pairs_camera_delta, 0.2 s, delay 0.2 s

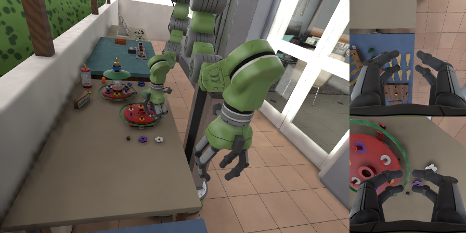R -103 -2 934, -15 82 55, 64 50 -58, 16, tips 18 -16 131, 18 16 131, -18 16 131, -18 -17 131. L 98 128 459, -13 83 54, 98 3 20, 36, tips 18 26 146, 18 -26 146, -18 -26 146, -18 26 146. Base. Camera 611, 13 -83 -54

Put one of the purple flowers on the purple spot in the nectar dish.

R: position x=+3 y=-15 z=-9 rotation rx=-0.4 ry=+0.3 rz=-0.5 grip=+1 thumb thumb_x=+0 thumb_y=+0 thumb_z=+0 index index_x=+0 index_y=+1 index_z=-1 middle middle_x=+0 middle_y=+0 middle_z=+0 ring ring_x=+0 ring_y=+1 ring_z=+0 | L: position x=+0 y=+0 z=+0 rotation rx=+0.0 ry=+0.0 rz=+0.1 grip=+1 thumb thumb_x=+0 thumb_y=+0 thumb_z=+0 index index_x=+0 index_y=+0 index_z=+0 middle middle_x=+0 middle_y=+0 middle_z=+0 ring ring_x=+0 ring_y=+0 ring_z=+0 | base forward=+0 left=+0 turn_left=+0.0
